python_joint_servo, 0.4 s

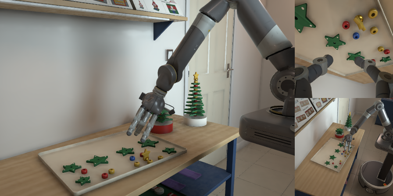R joints -12 27 19 122 14 5 -128, 543 318 136, 33 36 -87, -74 67 0, 47, tips 0 -36 176, 30 124 157, 0 34 178, -30 120 161. Torso joints 730. Base. Camera -318 916 482, 78 -59 -20, -60 -80 -1
arm.servo_j([-0.215, 0.469, 0.334, 2.129, 0.252, 0.095, -2.226])
arm.gripper.move(0.047)
arm.move_thumb(0.000, -0.036, 0.176)
arm.move_index(0.030, 0.124, 0.157)
arm.move_middle(0.000, 0.034, 0.178)
arm.move_ring(-0.030, 0.120, 0.161)
torso.move(0.730)
base.move(0.000, 0.000, 0.000)

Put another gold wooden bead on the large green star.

arm.servo_j([-0.396, 0.558, 0.317, 2.016, 0.149, 0.145, -2.185])
arm.gripper.move(0.048)
arm.move_thumb(0.000, -0.037, 0.176)
arm.move_index(0.030, 0.125, 0.157)
arm.move_middle(0.000, 0.035, 0.178)
arm.move_ring(-0.030, 0.123, 0.158)
